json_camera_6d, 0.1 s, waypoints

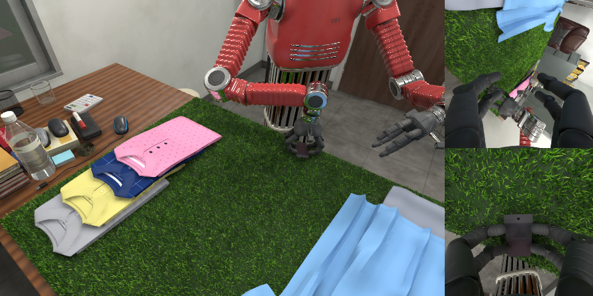R 295 11 1019, 0 74 67, -99 -9 10, 37, tips 18 -27 130, 18 26 130, -18 26 130, -18 -26 130. L 479 -8 819, -85 51 13, -30 -27 -91, 60, tips 18 38 147, 18 -38 147, -18 -38 147, -18 38 147. Camera 692, 0 -74 -67
{"right": {"position": [0.295, 0.011, 1.019], "rotation": [-0.135, 0.667, -0.733, -0.991, -0.090, 0.101], "gripper": 0.037, "thumb": [0.018, -0.027, 0.130], "index": [0.018, 0.026, 0.130], "middle": [-0.018, 0.026, 0.130], "ring": [-0.018, -0.026, 0.130]}, "left": {"position": [0.479, -0.008, 0.819], "rotation": [0.432, 0.815, -0.386, -0.305, -0.271, -0.913], "gripper": 0.060, "thumb": [0.018, 0.038, 0.147], "index": [0.018, -0.038, 0.147], "middle": [-0.018, -0.038, 0.147], "ring": [-0.018, 0.038, 0.147]}}

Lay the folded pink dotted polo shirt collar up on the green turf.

{"right": {"position": [0.294, 0.015, 1.022], "rotation": [-0.135, 0.666, -0.734, -0.991, -0.087, 0.104], "gripper": 0.022, "thumb": [0.018, -0.022, 0.128], "index": [0.018, 0.017, 0.127], "middle": [-0.018, 0.017, 0.127], "ring": [-0.018, -0.017, 0.127]}, "left": {"position": [0.479, -0.009, 0.818], "rotation": [0.433, 0.813, -0.390, -0.307, -0.273, -0.912], "gripper": 0.061, "thumb": [0.018, 0.038, 0.147], "index": [0.018, -0.038, 0.147], "middle": [-0.018, -0.038, 0.147], "ring": [-0.018, 0.038, 0.147]}}
